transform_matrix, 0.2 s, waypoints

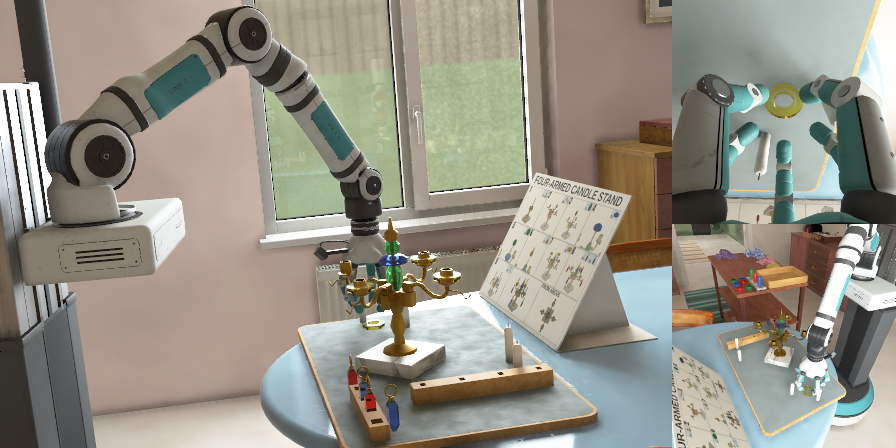R 513 349 71, 0 0 -100, 70 72 0, 57, tips 0 -37 146, 35 -11 147, 21 30 147, -21 30 147, -34 -11 147. Base. Camera 434 -1369 543, 1 99 -17, 100 -3 -9
matrix: -0.719 0.696 -0.002 0.513 0.696 0.718 -0.003 0.349 0.000 -0.003 -1.000 0.071; gripper: 0.057; thumb: 0.000 -0.037 0.146; index: 0.035 -0.011 0.147; middle: 0.021 0.030 0.147; ring: -0.021 0.030 0.147; little: -0.034 -0.011 0.147
base: 0.000 0.000 0.000

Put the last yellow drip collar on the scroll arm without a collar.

matrix: -0.724 0.690 0.000 0.513 0.690 0.724 -0.002 0.349 -0.002 -0.001 -1.000 0.059; thumb: 0.000 -0.036 0.146; middle: 0.021 0.029 0.147; ring: -0.022 0.030 0.147; little: -0.033 -0.011 0.146
base: 0.000 -0.001 0.000
